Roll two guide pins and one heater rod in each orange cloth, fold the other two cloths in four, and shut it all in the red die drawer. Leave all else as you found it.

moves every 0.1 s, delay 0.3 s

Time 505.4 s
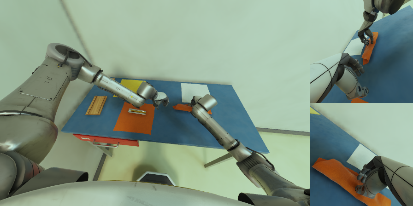C550 R574658371501600505517495598015t516534634i525565635m507566636r489566631e607627264 L512646362499600499418499443041t514478634i525420636m507421636r489420632e417549337 E506550

R501499507t500502500
R501499507
R501500507
R500500507t501503499
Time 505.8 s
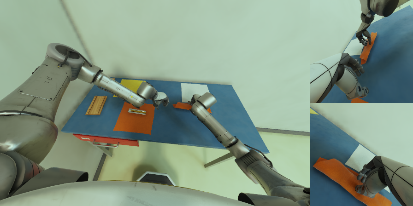C550 R574658374501600505517495598015t516535634i525565635m507566636r489566631e606627267 L512646362499600499418499443041t514478634i525420636m507421636r489420632e417549337 E506550

R500500507
R501499507
R501499507
R500500505
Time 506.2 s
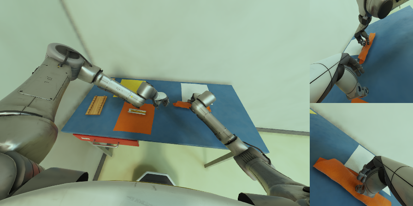C550 R575658378501600505517495598014t516535634i525565635m507566636r489566631e605626270 L512646362499600499418499443041t514478634i525420636m507421636r489420632e417549337 E506550

hold
Rt500501500
R500499499
Ri500501500m500501500r500501500
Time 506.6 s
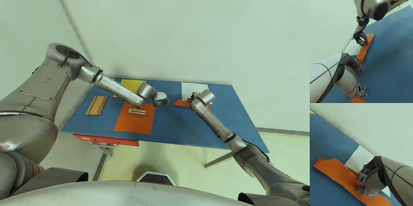C550 R575658380501600505517495598013t516536634i525565635m507566636r489566631e605625272 L512646362499600499418499443041t514478634i525420636m507421636r489420632e417549337 E506550

R500496499t500498500i500503500m500503500r500503500
R499492498t500499500i500501500m500501500r500501500
R499490498t499496500i500503500m500503500r500503500
R499490498t500499500i500501500m500500499r500501500
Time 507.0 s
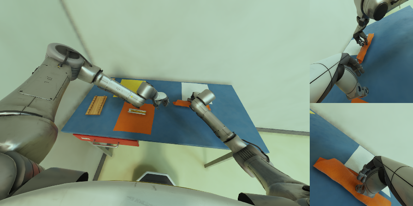C550 R575658380501600505517495598014t516536634i525566635m507566636r489567631e605625272 L512646362499600499418499443041t514478634i525420636m507421636r489420632e417549337 E506550

R499493498499500500500t499496500i500504500m500504500r500504500
R498495498498501500500t500499500i500501500m500501500r500501500
R497496498497502501500t499496500i500503500m500504500r500503500
R497497498497502501500t500499500i500501500m500501500r500500499
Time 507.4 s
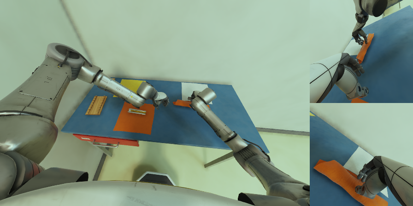C550 R575654380501600505517495598020t516533634i525569635m507569635r489570631e605624273 L512646362499600499418499443041t514478634i525420636m507421636r489420632e417549337 E506550

R498498499498501500500t499496500i500504500m500504500r500504500
R499498499498501500500t500499500i500501500m499500500r500501500
R499499498t499496500i500504500m500503500r500504500
R499500498t500499500i500501500m500501500r500501500
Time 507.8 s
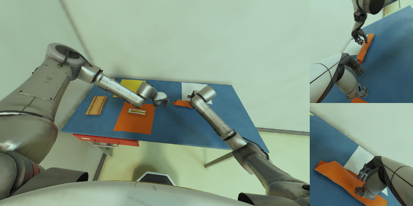C550 R574654379500600501520499598025t515530634i525571635m507572635r489571631e604624274 L512646362499600499418499443041t514478634i525420636m507421636r489420632e417549337 E506550

R499502498t499496500i500504500m500504500r500504500
R499502499t500499500i500499500m500501500r500500501
R499502499t499496500i500503500m500503500r500503500
R499502499t500499500i500501500m500501500r500501500
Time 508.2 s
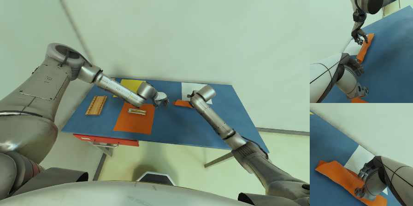C550 R574654379500600500520500598031t515528634i525574635m506574635r489575631e604624275 L512646362499600499418499443041t514478634i525420636m507421636r489420632e417549337 E506550

R500503498t499496500i500504500m500504500r500504500
R500504499t499494500i500506500m500506500r500506500
R500504499t499491500i500509500m500509500r500509500
R499504499t498489500i500511500m500510500r500511500
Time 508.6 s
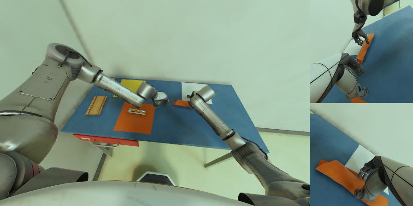C550 R574655379500600500520500598036t514525634i525577635m506577635r489577631e604624275 L512646362499600499418499443041t514478634i525420636m507421636r489420632e417549337 E506550

R499505499
R500506499m500504500
R500507499
R500507499
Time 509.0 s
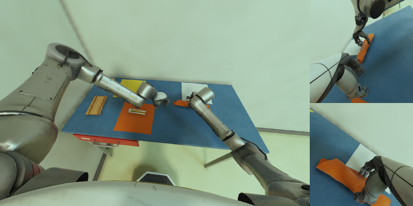C550 R574658379500600500520500598056t513515634i525587636m506587635r489588632e603625274 L512646362499600499418499443041t514478634i525420636m507421636r489420632e417549337 E506550

R500504499
hold
hold
R499499498t501503500i500497500m500497500r500497500
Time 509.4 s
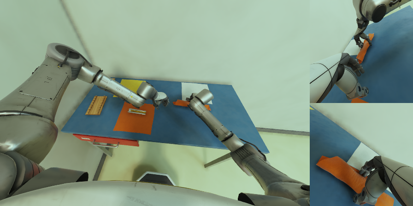C550 R574661379500600500520500598062t512512634i525590635m506589635r489590632e603625273 L512646362499600499418499443041t514478634i525420636m507421636r489420632e417549337 E506550

Rt500505500i500498500m500499500r500494500
Rt500502500i500499500m500499500r500499500
R500500499t501503500i500497500m500496500r500498500
Rt500503500m500498500r500496500
Rt501511498i500493499m500496499
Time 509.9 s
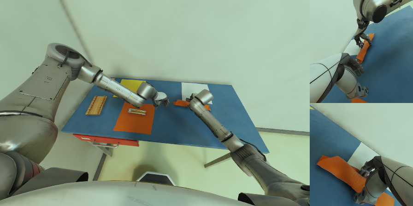C550 R574661379500600500520500598057t513515634i525588635m506588635r489587632e602626273 L512646362499600499418499443041t514478634i525420636m507421636r489420632e417549337 E506550

Rt500501500i500498500m500498500r500498500
Rt500503500i500498500m500498500r500498500
Rt500508499i499494500m500496500r500495500
Rt501518497i499489499m500493499
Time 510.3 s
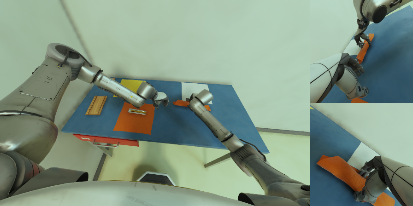C550 R574661379500600500520500598047t514522634i525583635m507585635r489583632e602626273 L512646362499600499418499443041t514478634i525420636m507421636r489420632e417549337 E506550

Rt501519496i499488498m500492499r500495500
Rt501517496i500489498m500493499r500495500
Rt501516496i499488498m500494499r500495500
Rt501516496
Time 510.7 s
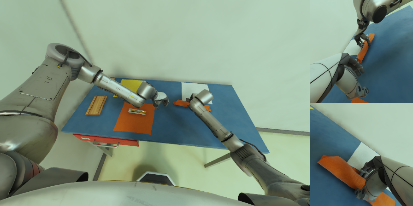C550 R574661379500600500520500598037t515527633i524580635m507580635r489579632e602626273 L512646362499600499418499443041t514478634i525420636m507421636r489420632e417549337 E506550

Rt501516496i499489498m500494499r500497499
Rt500511498i500492499m500496500r500497499
Rt500505499i500495499m500497500
Rt500504500i500496500r500497500
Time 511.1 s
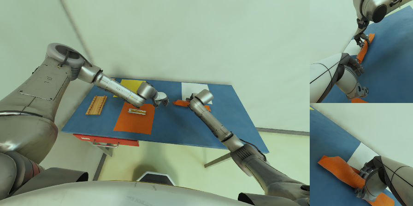C550 R574661379500600500520500598034t515528633i524577635m507578635r489576632e603626273 L512646362499600499418499443041t514478634i525420636m507421636r489420632e417549337 E506550

Rt500506499i499495499r500497500
Rt500508498r500497500
Rt501510498i499494499m500497499
Rt501511498
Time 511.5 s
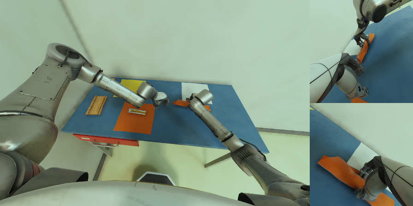C550 R574661379500600500520500598035t514526634i525577635m507577635r489575632e603626273 L512646362499600499418499443041t514478634i525420636m507421636r489420632e417549337 E506550

Rt501512498i500493499m500496499
Rt501513497
Rt501515497i499492498
R499500497t501516496i499491498m499495499r500497499
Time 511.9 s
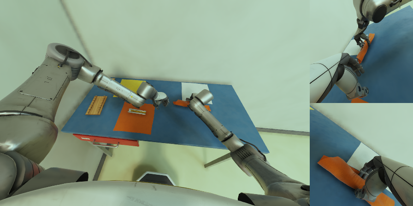C550 R574661379500600500520500598035t515526634i525576635m507577635r488574632e603626273 L512646362499600499418499443041t514478634i525420636m507421636r489420632e417549337 E506550

R499500496t501510498i499494499m499497499
R500499495t500507499i500496500m500498500
R500499494t500507499m500498500r500498500
R499499493t500508499i500494499m500497500
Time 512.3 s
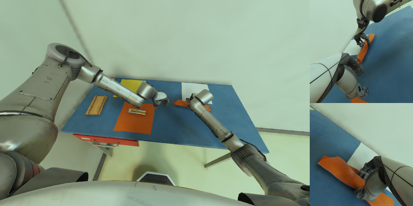C550 R574660379500600500520500598033t515527634i525576635m506577635r488573632e603626273 L512646362499600499418499443041t514478634i525420636m507421636r489420632e417549337 E506550

R499499492t501510498i499493498m500496499r500498500
R499498491t501511498i499492498m500496499
R498498490t501511497i499492498m500496499r500498500
R497498488t500510497i499493499m500496499r500498500
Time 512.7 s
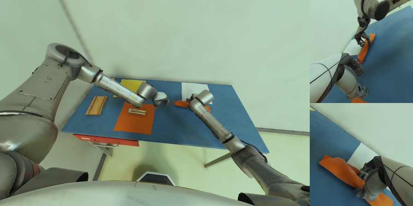C550 R573660377500600500520500598031t515529634i525576636m506576635r488572632e603626272 L512646362499600499418499443041t514478634i525420636m507421636r489420632e417549337 E506550

R497498488t500508498i500494499m500495499r500498500
R497499492t500508498i500494499
Rt500509497i500493498m500495499r500498500
Rt500511497i499493498m500495499r500498500
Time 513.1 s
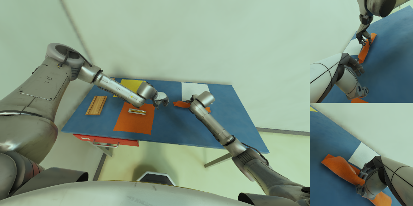C550 R573659373500600500520500598019t516537632i524570634m506573635r489570631e604627269 L512646362499600499418499443041t514478634i525420636m507421636r489420632e417549337 E506550

Rt500512496i499492498m500495499r500498500
Rt500510497i499493499
Rt500508498r500498500
R500500498t500506498i500495499
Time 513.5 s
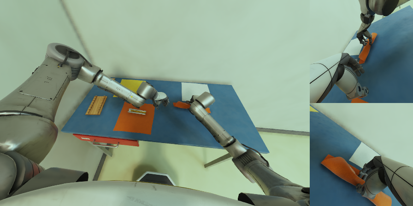C550 R572659372500600500520500598014t517539632i524568634m507571634r489568631e604628268 L512646362499600499418499443041t514478634i525420636m507421636r489420632e417549337 E506550

Rt499503500i500497500m500498500r500498500
Rt499502500r500498500
Rt499500500i500499500
Rr500497500
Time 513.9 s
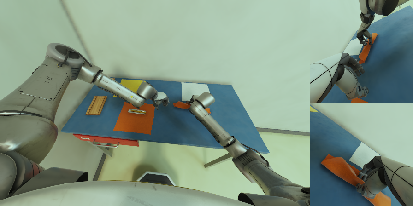C550 R572659371500600500520500598014t517539632i525567635m507569634r489567632e604628268 L512646362499600499418499443041t514478634i525420636m507421636r489420632e417549337 E506550

Rt499500500m500499500
Rt499500500
hold
Rt499500500i500501500r500499499
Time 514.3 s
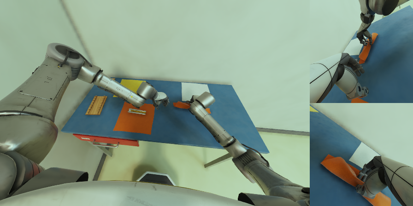C550 R572659371500600500520500598015t516536633i525567635m507569635r489565632e604628268 L512646362499600499418499443041t514478634i525420636m507421636r489420632e417549337 E506550

hold
hold
Rt500499500
R498500496e502499501 L496499499500498500500t500501500m500499500
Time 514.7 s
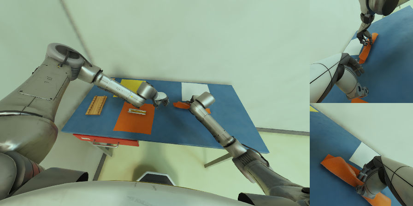C550 R572659371500600500520500598017t516535634i525567635m507569635r489564631e604628268 L512646362499600499418499443041t514478634i525420636m507421636r489420632e417549337 E506550

R496500490 L490498500500495500500
R494500484500499500500 L485498500500492500500i500499500m500499500r500499500
R493501482500498500500 L482498499500491500500t500501500
R492502481 L482498499500491500500t500501500m500499500
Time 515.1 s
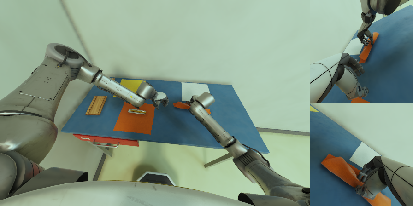C550 R572659370500600500520500598019t516534634i525568635m507569635r489564631e604627267 L511646362499600499419498441042t514478634i525420636m507420636r489420632e417549336 E506550

R492502482500499500500t499497501i500504501m500503501r500508500 L483498500500491500500
R492502482499498500500 L483500501500491500500t500501500i500499500m500498500r500499500
R492501482i500504501m500503501 L483499500501491500500t500501500
R491502481499499500500t500499500r500502500 L483499499501491500500t500502500i500499500r500499500e489503495
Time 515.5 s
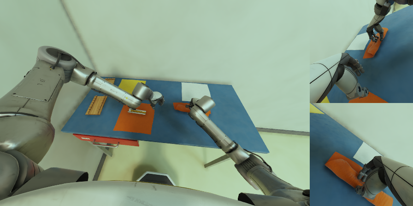C550 R569659364501600501518499598018t516534634i525568635m507568634r489564631e605629263 L504645362499600498427498431044t514479634i525419636m507419636r488419632e410550335 E506550

R490502480500499500500 L483500499500491500500i500499500e489502495
R490502479500498500500i501500500 L483500499500491500500i500499500m500499500r500499500e489501495
R489502479499498501500m500499501 L482501499500491500500
R489502480499498501500m500498501 L482501499500491500500t500501500i500499500r500498500
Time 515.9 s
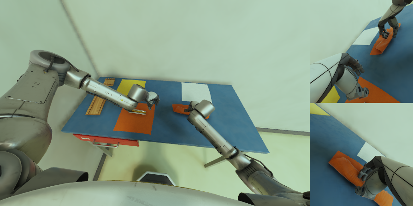C550 R566659356501600501516499599025t515531635i525572636m507572635r489571631e605631258 L497646362500600499437499422046t514480634i525418636m507418636r488418632e404553332 E506550

R489502480i500499500 L481501499500490500500
R489502479499499500500e499502490 L481501499500491500500t500502500i500499500m500499500
R489502479499498500500i500499500m500498500 L482502499500491500500t500501500i500499500
R490502480499498500500 L483502499500491500500t500501500i500498500m500498500r500499500
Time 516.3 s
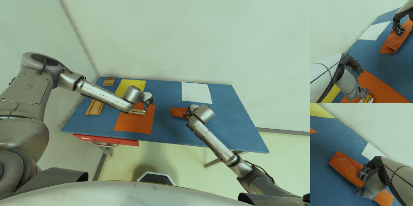C550 R561658348500600501514499599025t515531634i525572636m507572636r489571631e605634251 L488646362500600499451499413048t513481634i525417636m507417636r488416632e398554329 E506550

R490503481 L484502499500491501500t500501500
R491502482499498500500i500499499m500498499 L484502499500491501500r500498500
R493502482 L485502499500491500500t500501500r500499500e496501497
R494503482499499501500 L486503499500491500500t500501500i500499500r500499500
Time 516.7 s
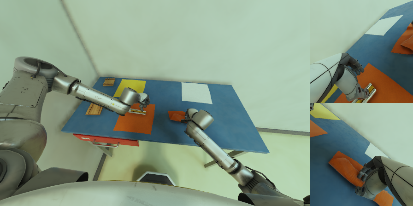C550 R557659341501600501512499599024t515531634i525571636m507571636r489571631e605635247 L482647362501600498461499408051t513482634i525416636m507416636r488415632e394555326 E506550

R495502483i499500500 L487503499500492500500
R496502484499499500500m500500501 L489503499500494500500
R496503485 L490504500501496500500
R496503486i500501501 L491505500501497500500
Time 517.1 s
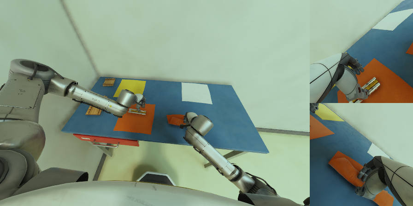C550 R554659334500600501510499599023t515531634i525570635m507570635r489571631e604636242 L475649362501600498474498404052t513483634i525415636m507415636r488414632e391556324 E506550

R496503485m500500501 L491507499500497501500
R497504485499499501500 L492507499
R498504486 L493507500500498500500
R499505488m500500501 L494506500500498500500
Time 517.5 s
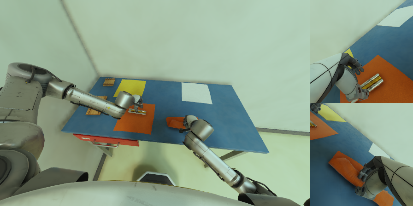C550 R553659328501600501509499600024t515531634i524570635m506570635r489571631e604637238 L471651363501600499480499402053t513484634i525414636m507415636r488414632e388558322 E506550

hold
Ri501500500
hold
hold
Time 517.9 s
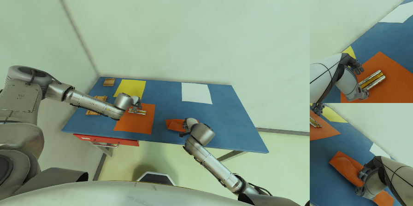C550 R552659324500600502508498600024t515531634i524571636m506571635r489571631e604637234 L468654363500600498483499402053t513484634i525414636m507415636r488414632e387561321 E506550

hold
hold
L502499499
hold
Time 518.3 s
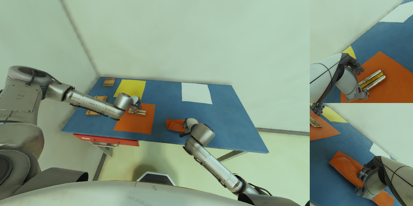C550 R552659324500600501508498600024t515531634i525571636m506570635r489571631e604637234 L468654363500600499483499402053t513484634i525414636m507415636r488414632e387561321 E506550

hold
Rm500501501
hold
R500504498t500501500i500499500m500499501r500499500 L500500499
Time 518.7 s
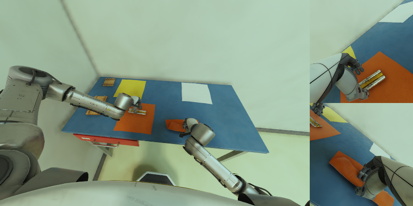C550 R552659324501600501508499600024t515531634i525571636m506570635r489571631e604637234 L468654363500600499483499402053t513484634i525414636m507415636r488414632e387561321 E506550

R500504498499501500500 L501505499
R500503498500501500500t500502500i500498500m500499500 L501510499i500501500
R500503499501502500500t500502500r500496500 L502512499e505509502
R500502500501502500500t501508498i499495499m500498499r500494500 L502511498r500501500e505508502
R501501500501502500500t500502500i500497500m500498500r500498500 L501509498e503506501
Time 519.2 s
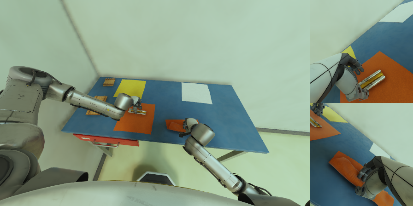C550 R552659324501600502509498600022t515531634i525570635m506570635r489571631e603638233 L468656363500600499483499402053t513484634i525414636m507415636r488414632e388563321 E506550

R501501500501502500500t500503499m500500501r500497500 L500506498t500499500m499501499
R500501501501502500500t500507498i499495499m500499500r500498500 L500503498
R500501501501501500500t501516495i499491497m500496499r500496500 L500501497i500501500r500501500
R501500503t501517494i499490496m500495498 L500500495t500499500
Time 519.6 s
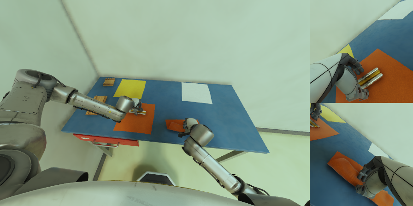C550 R552659324501600504511496599015t516537633i525567635m506568634r489566631e602638233 L469660363500600498483499402052t513484634i525415636m507415636r488415632e389564322 E506550

R501500504t501514495e503499506 L500499493
R501501505t500510496r500499500e502499507 L500499493
R501501505t498499501i500499501m500500501e501499507 L500500493500499500500
R501500506t498498502m500501501r500499500 L500500493
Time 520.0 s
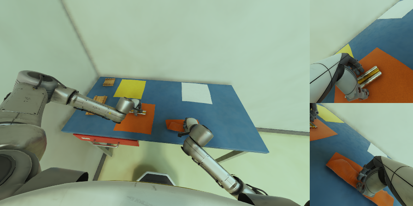C550 R552659325501600505513495599003t518544631i524562634m506565634r489563631e602638233 L469661362500600499483499402051t513483634i525416636m506416635r488415632e389566321 E506550

R501500507t499500501i499498500m500500501r500499500 L499500492500499500500
R501501508t499499501r500498500 L499500492500499500500m501501501
R501501509t499497501i500499500r500498500 L500499493500499500500
R502501509t498495502i500500501m500501501r500498500 L500499494500499500500
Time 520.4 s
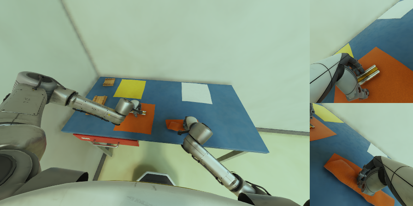C550 R552659328501600505513495599000t519549630i525560634m506563634r489562631e602638236 L468661359500600499484499401051t513482634i525416636m506415635r488416632e388566321 E506550

R502502509t498495502i501501501 L500500493500498500500m500501500
R501502508t499495502i500502501m500501501 L500500492
R501502507r500499500 L499500492
R501502507 L499500493500499500500
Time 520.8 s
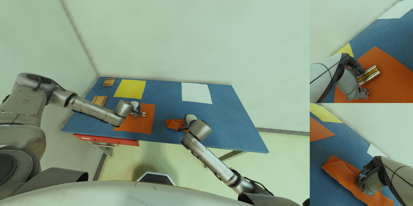C550 R552659332501600505513495599000t518546632i524559634m506563634r489560631e602638239 L468661356500600499485499401051t513482634i525416636m507416636r488416632e387567320 E506550

R501503508 L500500493m500501499
R501503507t499497501 L500500494500499500500e502498502
R501502506 L500499494e502498502
R501502507t499496501 L500499494500499500500
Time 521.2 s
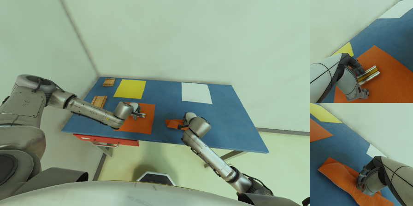C550 R553658335501600505513495599002t518544633i524560635m506564635r489559631e601637242 L468661354501600499487499401050t513482634i525416636m507416636r488416632e386568319 E506550

R500502507i501501500 L500500493m499501500
R500502507t498491502i501505501m500502501r500508500 L499500494
R501502507t498490502 L499500494
R501502507t498490502i500503500m500502500 L500499494499499500500
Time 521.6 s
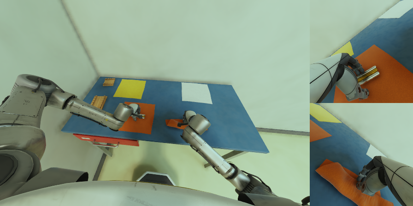C550 R553658338501600505513495599003t517543633i524561635m506564635r489559631e601637245 L468661351501600499488499401050t513482634i525416636m507416635r488416632e386568319 E506550

R501503506t498491502r500502500 L500499494
R501503506 L500500494
R501503507 L500500495m501501501
R501504507 L500500495500499500500
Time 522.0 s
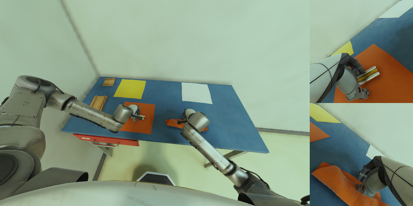C550 R553658342501600505513495599012t516537634i525565636m506566636r489566631e601637247 L467661349501600499489499401050t513482634i525416636m506416635r488416632e386569319 E506550

R501504506e501498504 L500500495
R501503504t500497500e502498502 L500500494
R501501501t500498500e501499501 L500500494
Rt500499500
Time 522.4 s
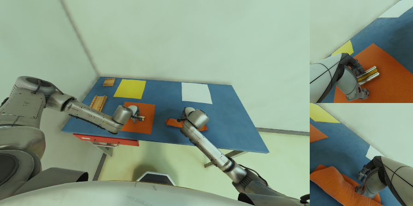C550 R553658345501600504513496599016t516533635i525565635m506566635r489566631e600636251 L467661347501600499490499400050t513482634i525416636m507416636r488416632e385570318 E506550

Rt500501500
Lm500501499
Rt500501500
L501499499
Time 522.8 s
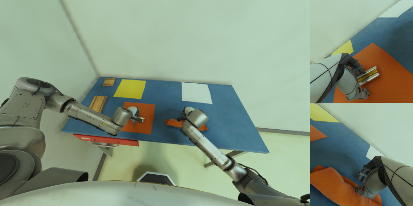C550 R553659346501600505513495599017t516532635i525565635m506566635r489566631e601636250 L467661345501600499490499400050t513482634i525416636m507416636r488416632e385570317 E506550

Rt500501500
Lm499500500
Rt500501500 Lm500499500
hold
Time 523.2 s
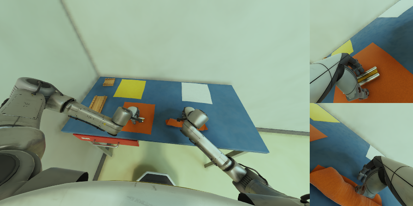C550 R554659346501600505513495599016t516534635i525565635m506566635r489566631e601636250 L467661345501600498490499400050t513482634i525416636m507417635r488416632e385570317 E506550

hold
hold
R500492499501501500500 L500494499
R500484498 L500489499t500501500m500499500r500499500
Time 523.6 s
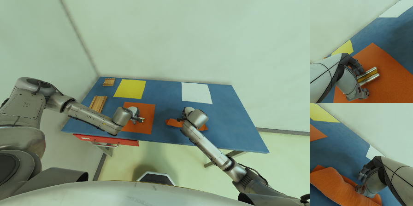C550 R554659346501600505513495599014t516535635i525565635m506566635r489566631e601636250 L467661345501600498490499400050t513482634i525416636m507416635r488416632e385570317 E506550

R500484497500501500500 L500487500
R500488494500501500500 L500488499
R500491487500501500500 L500490499
R500493479 L499492499t500499500m500501500r500501500
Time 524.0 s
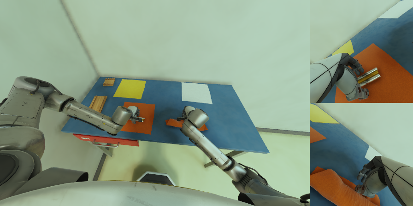C550 R553656345501600506514494599014t516535635i525565635m506566635r489566631e600636251 L467659345501600499490499400050t513482634i525416636m507416635r488416632e385569317 E506550

R500495475 L495494497e497493499
R500498474 L490494495e494492496
R499501477 L486495494e489492492
R499505480 L482496492
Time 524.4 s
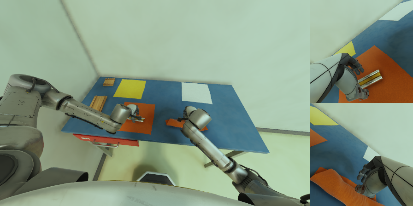C550 R553652340501600506515494599014t516535635i525565635m506566635r489566631e600637249 L467655345501600498490499400051t513483634i525416636m507415635r488415632e384566317 E506550

R499507484 L480497491t500499500i500501500m500501500
R500508488e504500490 L480497492r500501500
R500509493 L481498492t500496500i500503500
R501509497 L481499492t500499500i500501500
